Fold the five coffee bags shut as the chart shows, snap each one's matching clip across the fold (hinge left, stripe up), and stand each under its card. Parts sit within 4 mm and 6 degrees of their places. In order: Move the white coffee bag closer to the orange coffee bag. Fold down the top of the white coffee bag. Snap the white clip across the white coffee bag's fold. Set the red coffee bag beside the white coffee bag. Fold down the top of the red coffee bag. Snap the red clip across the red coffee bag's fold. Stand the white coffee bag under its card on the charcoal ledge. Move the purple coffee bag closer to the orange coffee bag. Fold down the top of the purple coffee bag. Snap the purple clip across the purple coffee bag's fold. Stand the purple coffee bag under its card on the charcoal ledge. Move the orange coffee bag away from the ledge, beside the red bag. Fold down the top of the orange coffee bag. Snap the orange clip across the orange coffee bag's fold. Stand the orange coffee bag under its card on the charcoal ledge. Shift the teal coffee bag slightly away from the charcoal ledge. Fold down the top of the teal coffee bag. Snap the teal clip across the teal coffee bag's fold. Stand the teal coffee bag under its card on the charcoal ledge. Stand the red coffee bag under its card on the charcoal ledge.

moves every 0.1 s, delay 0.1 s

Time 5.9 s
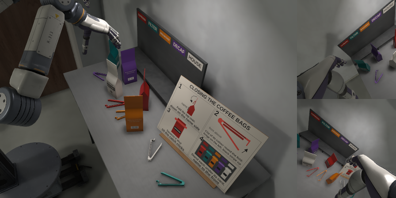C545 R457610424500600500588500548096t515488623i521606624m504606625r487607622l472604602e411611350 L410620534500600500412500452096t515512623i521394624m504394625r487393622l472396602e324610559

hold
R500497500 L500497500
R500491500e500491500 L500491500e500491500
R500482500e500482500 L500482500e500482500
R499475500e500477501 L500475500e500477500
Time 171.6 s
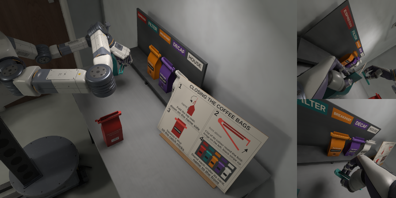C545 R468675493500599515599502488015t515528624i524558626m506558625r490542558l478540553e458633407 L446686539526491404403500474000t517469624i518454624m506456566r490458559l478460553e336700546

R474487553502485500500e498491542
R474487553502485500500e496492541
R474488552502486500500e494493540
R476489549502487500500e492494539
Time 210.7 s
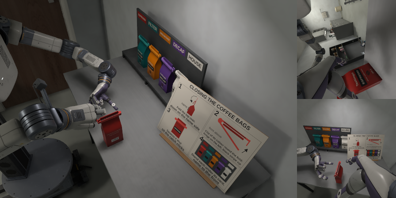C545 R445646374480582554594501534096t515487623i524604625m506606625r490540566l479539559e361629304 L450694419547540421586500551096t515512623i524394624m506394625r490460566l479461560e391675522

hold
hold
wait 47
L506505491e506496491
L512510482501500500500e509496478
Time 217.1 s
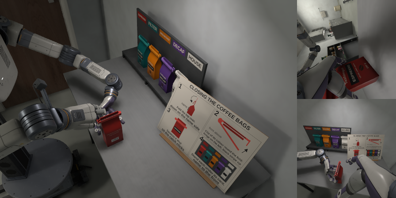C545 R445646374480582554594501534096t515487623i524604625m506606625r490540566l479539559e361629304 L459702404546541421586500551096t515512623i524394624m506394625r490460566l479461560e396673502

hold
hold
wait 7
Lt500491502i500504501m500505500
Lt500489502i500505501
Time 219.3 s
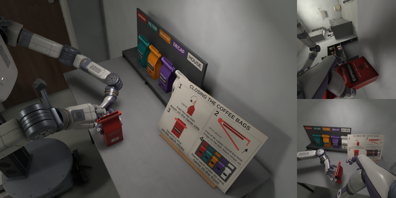C545 R445646374480582554594501534096t515487623i524604625m506606625r490540566l479539559e361629304 L459702404546541421586500551076t515496625i524405626m506406625r490460564l479461558e396673502

Li499512501m500512499r500500497
Lm500512499l501500498
Li500511500r500500497l500500498
hold
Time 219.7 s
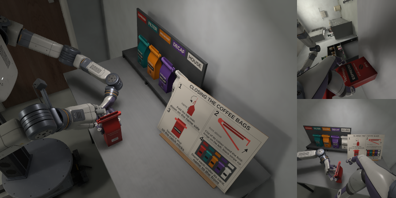C545 R445646374480582554594501534096t515487623i524604625m506606625r490540566l479539559e361629304 L459702404546541421586500550067t515491625i523409626m506409625r490460560l479460555e396673502

L500499500t501477497i500513499m500514498r500499497l500500498
L500489501t501477497i499514500l500499498
L500478504500499500500
L500473515500496500500t500477497i499512500m500512499r499499499
L500476528499492500500e496497538
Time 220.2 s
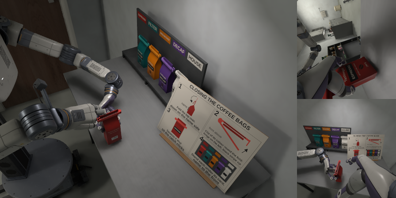C545 R446646374480582554594501534096t515487623i524604625m506606625r490540566l479539559e361629304 L459698405547541422586500551063t516490624i524412626m506412625r490459557l479459552e397672504

L501483544499488500500t500477497r500499499l500499499e488500551
L501490554500485500500e481502557
L501495559500483500500e476503557
L500495559499483500500m499511499r499499499e474500553
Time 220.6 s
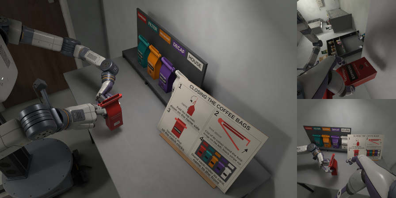C545 R446646374480582554594501534096t515487623i524604625m506606625r490540566l479539559e361629304 L460691422559541431576499564062t516489625i524412626m507412625r490458557l478458551e392671524

L501495559499483499500e472497550
L501495559500483499500e471494545
L502495558500483500500e471492541
L503494559500483500500e470489539
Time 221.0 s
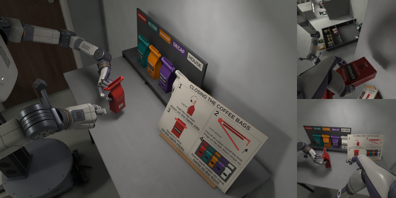C545 R446646374480582554594501534096t515487623i524604625m506606625r490540566l479539559e361629304 L462689447574541447558499581061t516489625i524412626m506412625r489458556l478458551e381670545

L502496558500483500500e470488535
L502495559500483500500e470486532
L502495559500483500500e470485529
L502494559500483500500e471484526
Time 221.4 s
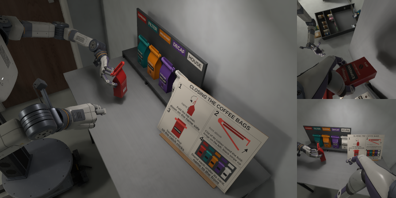C545 R446646374480582554594501534096t515487623i524604625m506606625r490540566l479539559e361629304 L463687473585541467536499593061t516489625i524412626m506412625r489458556l478458551e368665560

L503495558500483499500e472484523
L503495559500483499500e473483521
L503495558500483500500e475483518
L503495558500483500500e477481516
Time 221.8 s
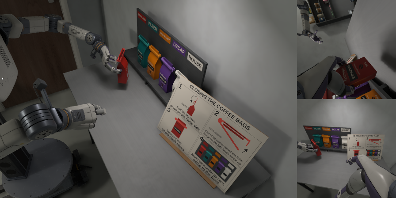C545 R445646374480582554594501534096t515487623i524604625m506606625r490540566l479539559e361629304 L465685498591540489512499599061t516489625i524412626m506413625r489458556l478458551e356658570

L503495558500483500500
L503495556500483500500
L503495555500483500500
L504495555500484499500
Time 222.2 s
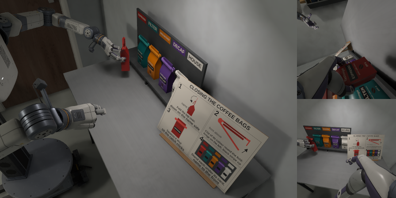C545 R445646374480582554594501534096t515487623i524604625m506606625r490540566l479539559e361629304 L466683523591541512487500599061t516489625i524412626m506413625r489458556l478458551e347651576

L504495555500484499500
L505496554500484500500
L507498550500486500500
L510501543500489500500t499478497r500499500
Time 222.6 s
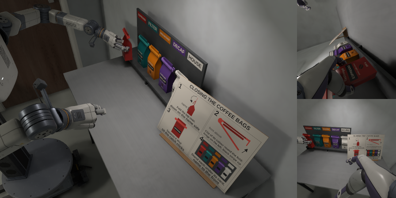C545 R445646374480582554594501534096t515487623i524604625m506606625r490540566l479539559e361629304 L468682547586540532465500594061t516489625i524412626m506413625r489458556l478458551e342648578

L513504534500491500500
L515505525500494500500
L516508519
L516508515501498499500
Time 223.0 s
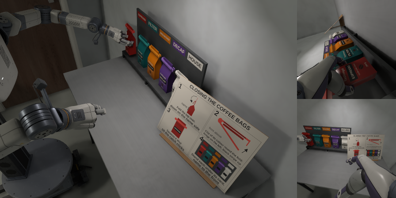C545 R446646374480582554594501534096t515487623i524604625m506606625r490540566l479539559e361629304 L473683562580541543453500588061t515489625i524412626m506412625r490457556l478458551e344650577

L511507508
hold
L500499501
hold
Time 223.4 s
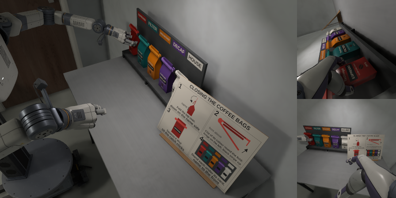C545 R446646374480582554594501534096t515487623i524604625m506606625r490540566l479539559e361629304 L478686566580540545451500587061t515489625i524412626m506412625r490457556l478458551e348651576

hold
hold
hold
L499499499
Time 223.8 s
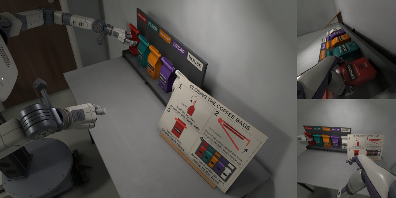C545 R446646374480582554594501534096t515487623i524604625m506606625r490540566l479539559e361629304 L478686567580540545451500587061t515489625i524412626m506412625r490457556l478458551e348651576

L498500499
hold
hold
L500499500
hold
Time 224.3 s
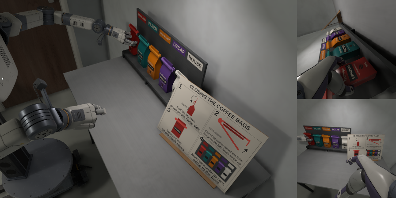C545 R446646374480582554594501534096t515487623i524604625m506606625r490540566l479539559e361629304 L477686566580540545451500587061t515489625i524412626m506412625r490457556l478458551e348651576

L500501500
L501506499e501498500
L501510499
L501508500501500499500
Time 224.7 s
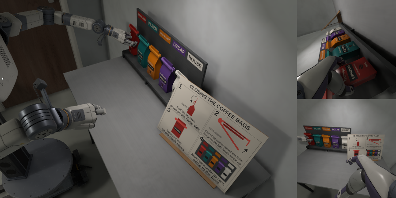C545 R445646374480582554594501534096t515487623i524604625m506606625r490540566l479539559e361629304 L477687566580540545451500587061t515489625i524412626m506412625r490457556l478458551e348650576

L500505500
hold
hold
hold
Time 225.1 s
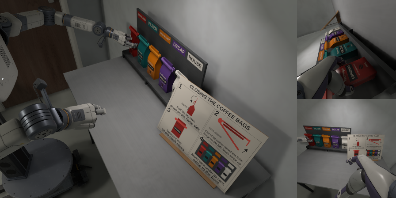C545 R445646374480582554594501534096t515487623i524604625m506606625r490540566l479539559e361629304 L478690566580539545451499587061t515489624i524412626m506412625r490457556l478458551e349651576

L500501500t500482498i500509500m500509499
Lt500493500i500503500m500503500
Lt500501500i500499500m500499500
Lt500503500i500497500m500497500
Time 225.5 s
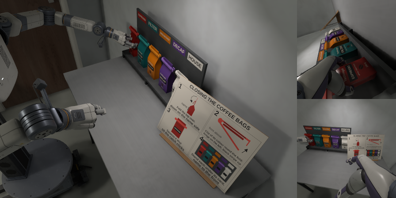C545 R445646374480582554594501534096t515487623i524604625m506606625r490540566l479539559e361629304 L478690566580539545451500587063t515490625i524412626m506412626r490457556l478458551e349651576

Lt500504500i500495500m500496500
Lt500518499i500485499m500485499r500500503l500500502
Lt501523497i500485498m500483499r500500504l500501504
Lt501516498i500491499m500488500r500501504l501503504
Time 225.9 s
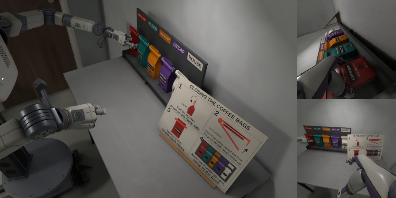C545 R445646374480582554594501534096t515487623i524604625m506606625r490540566l479539559e361629304 L478690566580539545451499587087t514502625i524399625m506401625r490457558l478458552e349651576

Li500497499m500496500r500502506l501502505
Lr500503504l500500503
Lt500499500r500502503l500500503
Lr500500502
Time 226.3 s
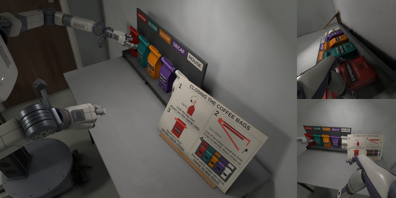C545 R445646374480582554594501534096t515487623i524604625m506606625r490540566l479539559e361629304 L478690566580539545451499587096t515513623i524394624m506393625r490460564l478460557e349651576

L499499499r500500502
L493496496l501500501
L486493492
L481491490
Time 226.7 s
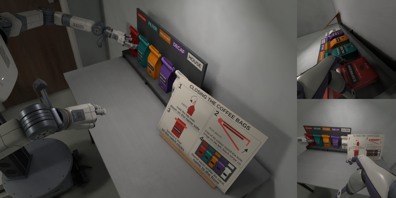C545 R446646374480582554594501534096t515487623i524604625m506606625r490540566l479539559e361629304 L476689565580539545451499587096t515513623i524394624m506393625r490460566l479461559e348651576

L479489488
L479489489
L483490490
L490494494
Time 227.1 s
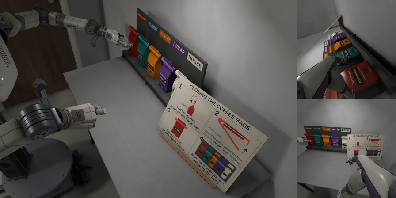C545 R445646374480582554594501534096t515487623i524604625m506606625r490540566l479539559e361629304 L467685561580539545451499587096t515513623i524394624m506393625r490460566l479461559e340653578

hold
hold
hold
hold
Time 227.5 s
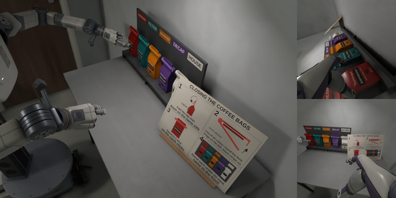C545 R446646374480582554594501534096t515487623i524604625m506606625r490540566l479539559e361629304 L466684560580539545451499587096t515513623i524394624m506393625r490460566l479461559e337653578

hold
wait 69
L490496495
L480491489
L469485483
